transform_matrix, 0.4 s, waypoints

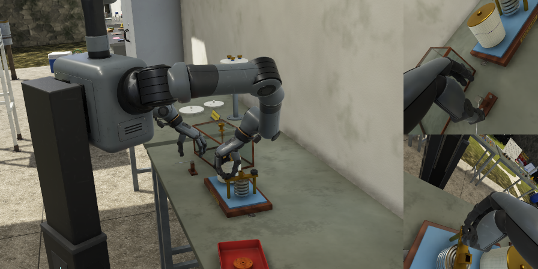R 446 -95 130, -1 0 -100, -75 66 1, 17, tips 16 27 123, 25 61 125, 6 60 124, -13 42 57. L 548 225 92, 0 0 -100, -62 78 0, 64, tips 17 -6 124, 27 -87 125, 6 -87 124, -16 -87 121. Base. Camera -629 -1216 837, 61 71 -34, 74 -67 -6
right matrix: -0.664 -0.747 -0.008 0.446 -0.747 0.664 -0.001 -0.095 0.006 0.005 -1.000 0.130; gripper: 0.017; thumb: 0.016 0.027 0.123; index: 0.025 0.061 0.125; middle: 0.006 0.060 0.124; ring: -0.013 0.042 0.057
left matrix: -0.783 -0.622 0.002 0.548 -0.622 0.783 -0.003 0.225 0.000 -0.003 -1.000 0.092; gripper: 0.064; thumb: 0.017 -0.006 0.124; index: 0.027 -0.087 0.125; middle: 0.006 -0.087 0.124; ring: -0.016 -0.087 0.121
base: 0.000 0.000 0.000

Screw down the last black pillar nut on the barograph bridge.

right matrix: -0.998 0.056 0.000 0.446 0.056 0.998 0.007 -0.094 0.000 0.007 -1.000 0.129; gripper: 0.003; thumb: 0.019 0.048 0.117; index: 0.024 0.049 0.121; middle: 0.006 0.051 0.120; ring: -0.013 0.041 0.057
left matrix: -0.784 -0.621 0.004 0.548 -0.621 0.784 0.001 0.224 -0.004 -0.002 -1.000 0.092; gripper: 0.065; thumb: 0.016 -0.007 0.124; middle: 0.006 -0.088 0.125; ring: -0.016 -0.088 0.121
base: 0.000 0.000 0.001
